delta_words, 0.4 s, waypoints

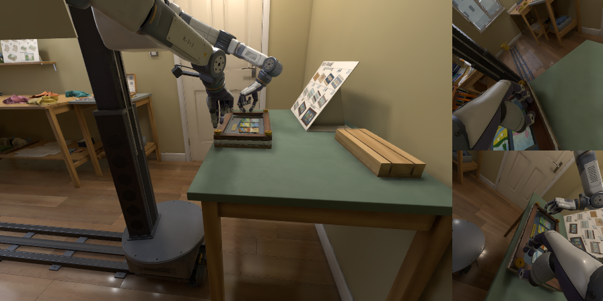R -37 189 683, 0 100 1, 23 -1 97, 33, tips 15 23 124, 24 71 125, 6 71 125, -10 40 66, -22 39 59. L 103 220 1009, -1 100 2, 99 1 -16, 17, tips 16 -35 122, 24 -69 124, 6 -65 123, -10 -40 61, -21 -39 55. Base. Camera 1078, -1 40 92, 100 3 0

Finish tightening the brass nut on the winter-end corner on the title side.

R right 2 down 3 tipaway 0 open 1t500500500i500500500m500500500r500500499l500500500 L right 2 down 12 tipright 1 open 12t499510502i500499501m500496501r500498499l500499499 B500500500
